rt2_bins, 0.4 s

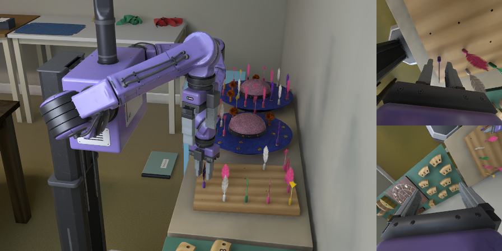R 403 -332 439, 0 0 -100, 39 92 0, 94. L 369 17 85, 0 0 -100, 91 -41 0, 32. Base. Camera 547 -1324 965, -15 88 -45, 98 17 0

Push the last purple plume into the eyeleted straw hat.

0 128 128 128 128 128 128 0 128 128 121 128 129 128 184 128 128 128
